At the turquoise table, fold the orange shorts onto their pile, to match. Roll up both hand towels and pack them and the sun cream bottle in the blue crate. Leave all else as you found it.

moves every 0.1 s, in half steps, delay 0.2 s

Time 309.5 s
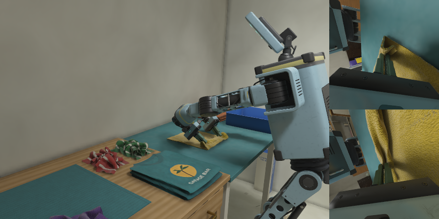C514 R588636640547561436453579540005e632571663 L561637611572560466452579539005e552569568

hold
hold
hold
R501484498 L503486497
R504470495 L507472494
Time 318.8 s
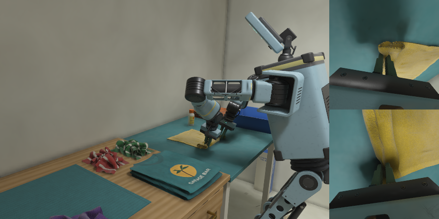C514 R588639640467594502426473561010e656551688 L562639610492594532425473561008e530543540

R498502504497500497500 L497500503497500497500
hold
L500500500
hold
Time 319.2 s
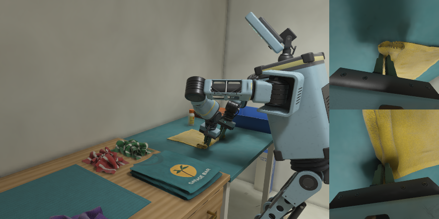C514 R587638640469595500425475562007e655551688 L561639611494595531425475561008e531542540

hold
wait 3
R505496498494500493500 L503492497494500493500
R510488493489500486500e494478499 L507486494488500488500e498492495
R513484491488500483500 L512484492487500485500e497502488
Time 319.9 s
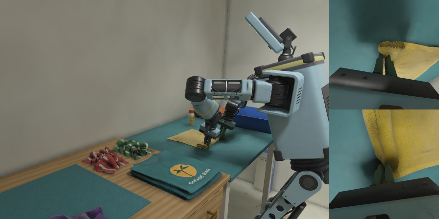C514 R587638640469595500425476562007e655551688 L561639610495595530425476561008e531542540

R516488485488500483500 L518490484486500483500e498504490
R523492478484500482500 L525492479486500483500
R533496471483500479500 L532494473485502480500
R535496472483500479500 L535496472483502479500
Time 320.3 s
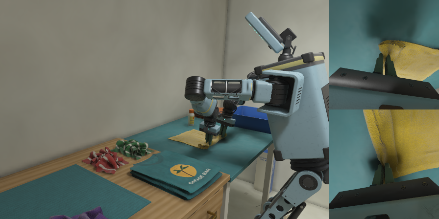C514 R590635638481598491423491563007e654547688 L564636608506598521423491563007e530541538

R530496474481500478500 L531496475481500478500
R521496483480500476500 L520496485480500477500
R510494492477500474500 L508494493477500474500
R501492498475500473500 L500494500478500472500
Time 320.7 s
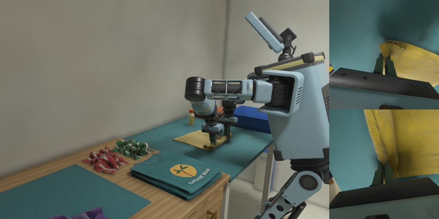C514 R597634632496598478423511563007e655547688 L571635603521597508423511563007e530542537

R496492505476500471500 L496492505478500470500
R486490511478500472500 L489492510476500471500
R481490513479502475500 L482490516479500475500e514522533
R487494509485502484500 L488492512488500483500e509512524
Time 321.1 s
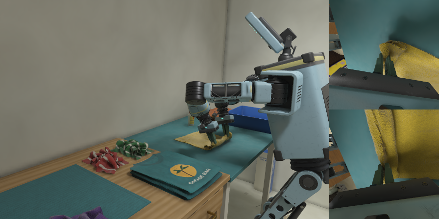C514 R597633633516591462428537559007e653551686 L571634603540591493428537559007e531546539

R497498503 L496496505
hold
R500498500
hold
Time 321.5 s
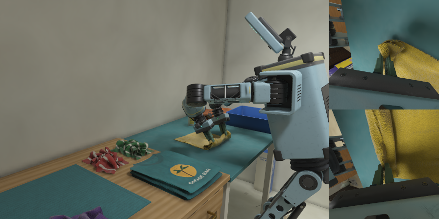C514 R595632634524586455433548556007e649554684 L568632605549586485432548556007e532550544

R498500504499500497500 L497502501498500499500
R492500507492500490500 L491500505492500490500
R486498511485500480500 L486498511485500480500
R483500512480500476500 L484500515480500476500
